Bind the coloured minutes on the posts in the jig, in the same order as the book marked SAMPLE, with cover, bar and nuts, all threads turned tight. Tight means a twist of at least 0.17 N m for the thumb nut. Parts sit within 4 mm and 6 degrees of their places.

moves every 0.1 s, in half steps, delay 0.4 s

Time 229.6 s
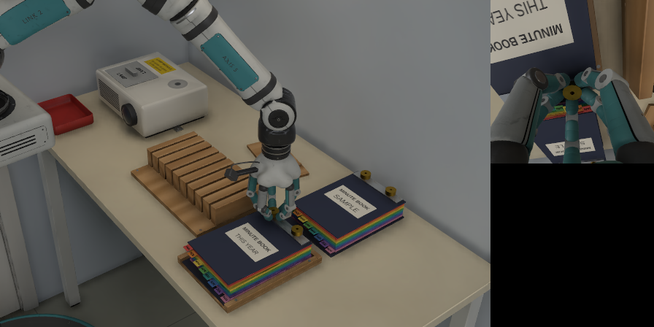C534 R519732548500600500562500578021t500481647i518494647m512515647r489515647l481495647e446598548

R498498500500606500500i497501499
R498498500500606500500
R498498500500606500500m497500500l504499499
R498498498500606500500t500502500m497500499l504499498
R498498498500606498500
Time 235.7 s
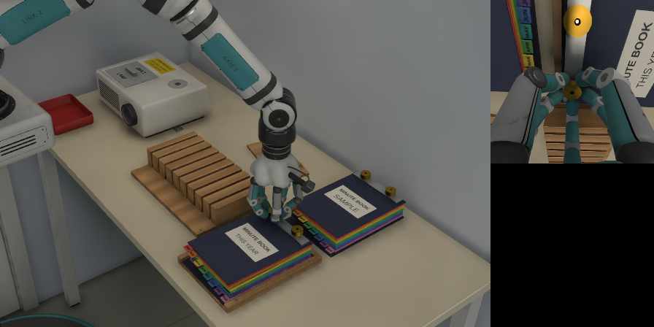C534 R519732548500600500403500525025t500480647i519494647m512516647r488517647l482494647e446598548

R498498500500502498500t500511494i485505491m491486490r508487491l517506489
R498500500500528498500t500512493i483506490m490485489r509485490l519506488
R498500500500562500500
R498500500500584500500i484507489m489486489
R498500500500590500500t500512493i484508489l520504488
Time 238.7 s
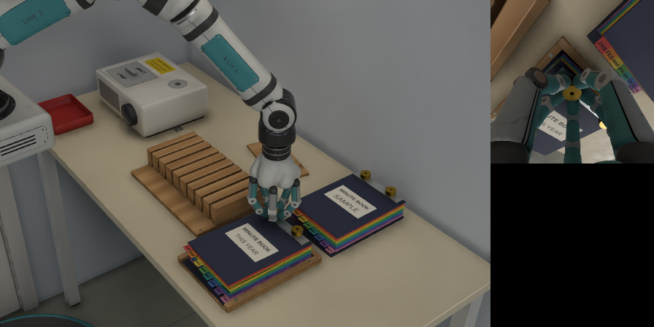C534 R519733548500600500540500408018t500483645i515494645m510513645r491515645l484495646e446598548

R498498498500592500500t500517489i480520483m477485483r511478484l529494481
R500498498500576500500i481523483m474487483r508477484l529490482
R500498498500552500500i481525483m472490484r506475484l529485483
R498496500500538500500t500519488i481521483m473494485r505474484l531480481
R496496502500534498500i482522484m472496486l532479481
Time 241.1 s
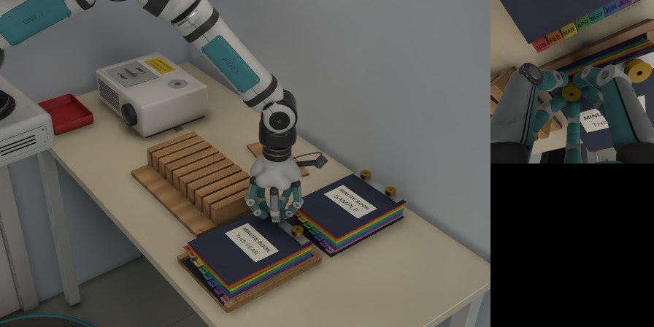C534 R519733547499600500434500425026t500478645i518491644m516510643r489519644l477504644e447598548

R498488500500458498500
R498478500500414498500
R500472498500396498500i501500501r500499501l500499501
R502474492500396500500t500499500i503501501m500505501r499500501l499494501
R510482480500398500500t500498501i504501502m499507503r498500502l499492502
R521490468500400500500t500497501i504501501m499508502r497501501l499492501
R527496458498402500500i503500501m499505502l499494501
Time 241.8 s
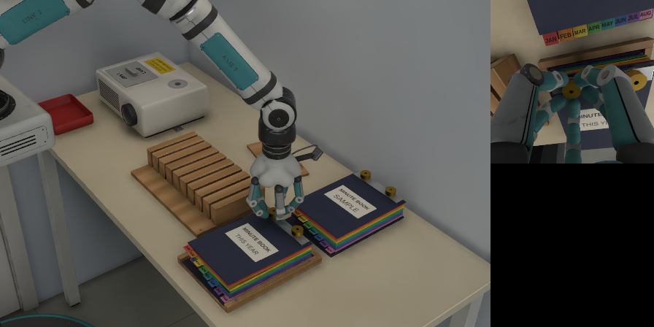C534 R519731547500600500460500409026t500478645i518491644m516511644r489519644l477504645e446597548

R531498455498404500500i502500501m500503501
R529498457500404500500l500498500
R529498459500402500500m500501500
R519498470500398500500l500499500
R506498486498396500500
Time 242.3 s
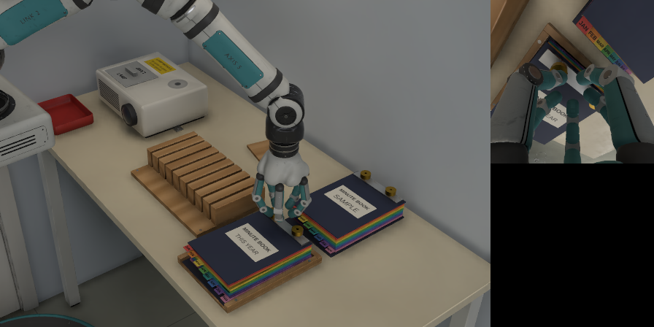C534 R523727541501600500550500414032t500476646i522492646m515518646r486520646l476495646e446598545

R498498498498396500500m500501500
R498498502500396500500
R498498500500396500500
R498498500500396500500
R498496500500396500500
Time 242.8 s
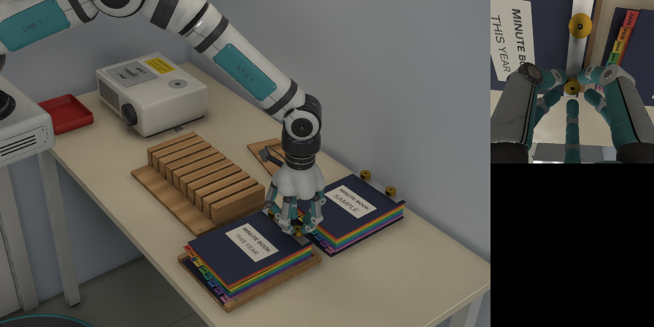C534 R530728532500600500599500489033t500475646i523492647m515519646r486520646l476493646e449603541

R498496500500396500500
R498496500500396498500
R498498500500396498500
R498498500498396500500
R496498500498396500500
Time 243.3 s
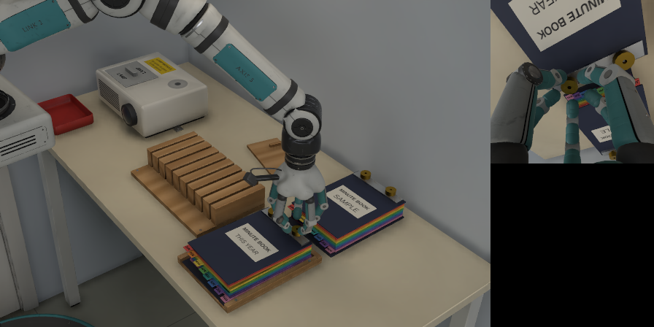C534 R530728532500600500565500576034t500475646i523492647m515520646r486520646l476493646e449603541

R498504498500396500500
R502512492500396500500
R504518492500394500500
R502518498500396500500
R498514500500422500500
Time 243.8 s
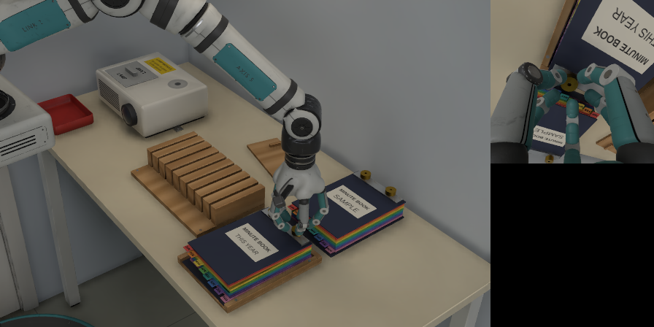C534 R530728532500600500474500597034t500475646i523492647m515520646r486520646l476493646e449603541

R498504500500464498500
hold
hold
R496498502
Rt500503500i496501500m498497500r501497500l503501500
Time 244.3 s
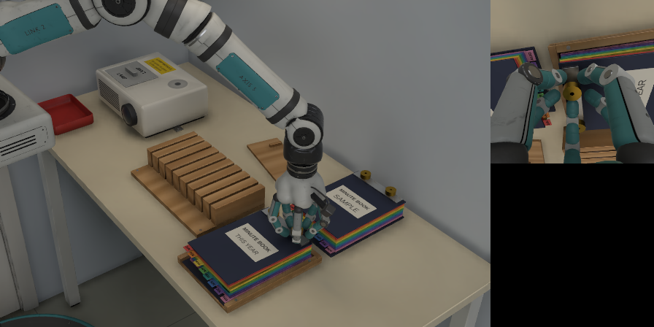C534 R531732531500600500408500539034t500475646i523492647m515520646r486520646l476492646e451606540

R496498504498502500500t500504500i495502500m497497500r502496500l504501500
Rt500504500m497496500l505501500
R496500502500506500500t500504500i496502500m497496500r503496500l504501500
R498500500502542500500t500506498i491503496m494492496r506493496l509503496
R498498500502582500500t500514493i480507488m488484489r512484489l519506489
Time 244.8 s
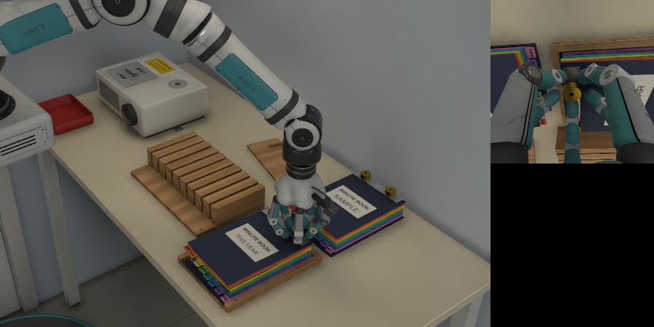C534 R530732531501600500407500536034t500475646i523492647m515520646r486520646l476493646e450606540

R496498500500602500500t500515491i478508485m488483486r512482486l521507486
R496496500500606500500m489485488r511483487l520506487
R498496500500606500500i481509487m490486489r511484488l519505488
R498496500500606500500t500512493i482509488m490486490
R496496500500606500500l519504488
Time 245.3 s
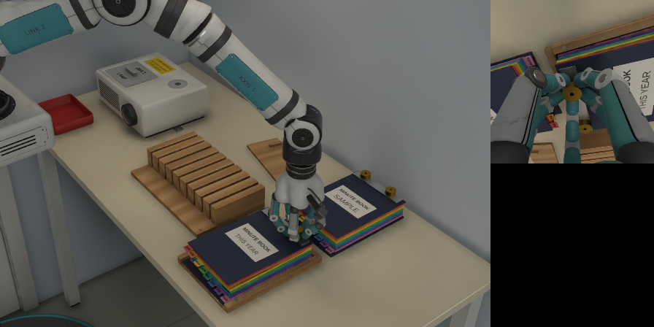C534 R530733531500600500417500556020t500481646i517493646m510514646r490515646l483495646e450606540

R496496500500604500500
R496496500500604500500
R496496500500606498500
R496496500500606498500
R496496500502606500500
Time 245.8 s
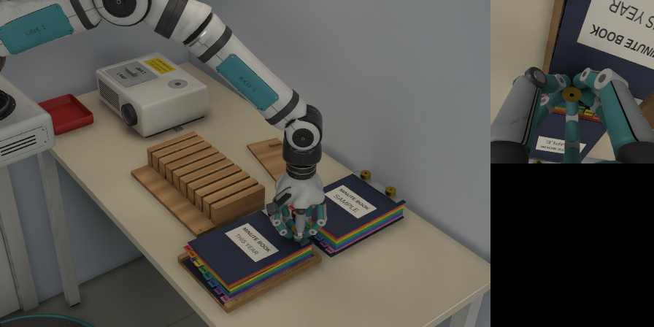C534 R530733532500600500510500600018t500483645i516494645m509513645r490514645l483495645e451607540

R496496500502606500500
R496496500500606500500
R496496500500606500500i482510487l519503488
R496496500500606500500
R496496500500606500500
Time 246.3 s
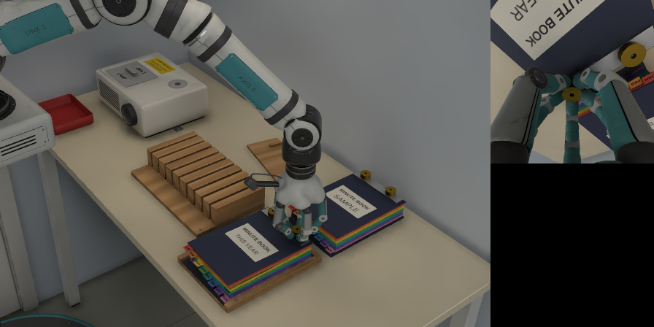C534 R530733532501600500588500547018t500483645i516494645m509514645r490514645l484495645e450606540

R496496500500606500500
R496496500500606498500
R496496500500604498500
R496496500502604500500
R496496500502606500500
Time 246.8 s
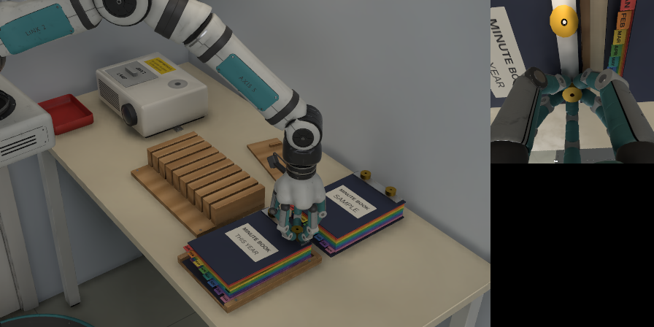C534 R530733531500600500588500452018t500483645i516494645m510514645r490514645l484495645e451607540

R496496500500606500500
R496496502500606500500
R496496502500606500500
R496496500500606498500
R498496500500606500500t500512493i482514487m489485489r511483488l519502489
